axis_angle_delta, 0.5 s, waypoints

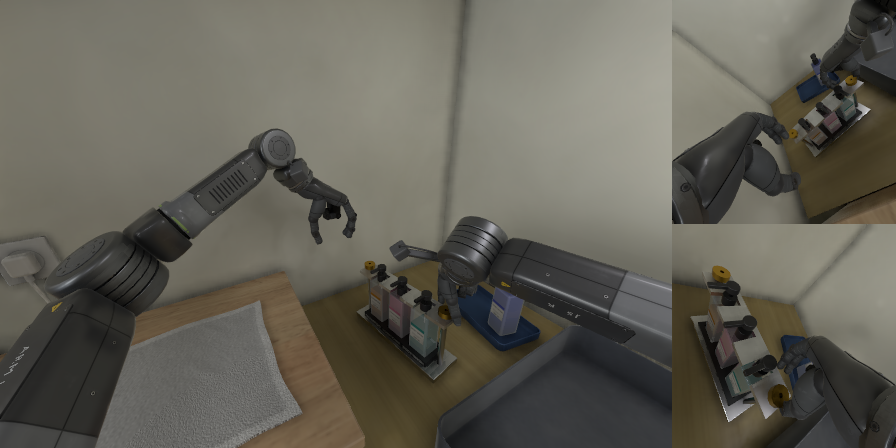R 633 33 909, 0 0 -100, 100 8 0, 41, tips -5 14 122, 23 69 126, 6 69 125, -10 41 62, -22 39 56. L 629 280 1042, -1 1 -100, -77 64 1, 54, tips 15 -12 124, 24 -81 125, 6 -81 125, -10 -41 66, -22 -39 60. Base. Head 25 14. Camera 170 38 1292, 82 42 -40, 42 -90 -8

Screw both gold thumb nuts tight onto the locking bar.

right position: 0.1 0.0 0.0; rotation: -0.72 0.31 -0.62 0.1; gripper: 2.4; thumb: 4.0 2.9 -0.3; index: 0.0 0.0 0.0; middle: 0.0 0.0 0.0; ring: 0.0 0.0 0.4; little: 0.1 0.0 0.3
left position: 0.0 0.1 -0.1; rotation: -0.95 0.28 -0.11 0.1; gripper: 5.5; thumb: 0.0 0.1 0.0; index: 0.1 0.0 0.0; middle: 0.0 0.0 0.0; little: 0.0 0.0 0.0
base: 0.0 0.0 0.0
head: -0.1 0.1
